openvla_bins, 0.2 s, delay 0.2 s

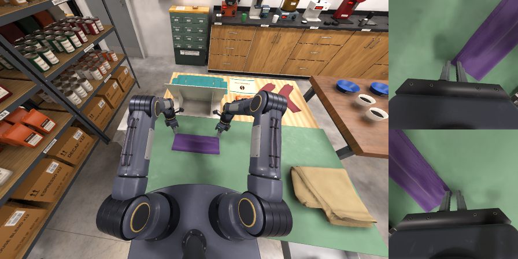R 172 39 910, -18 72 68, 63 -44 64, 14. L -136 16 925, 13 75 65, 46 53 -71, 14. Base. Head 0 55. Camera 1589, 0 -57 -82

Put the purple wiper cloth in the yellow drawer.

131 125 130 128 128 128 32 125 124 131 128 128 128 32 128 128 128 128 128
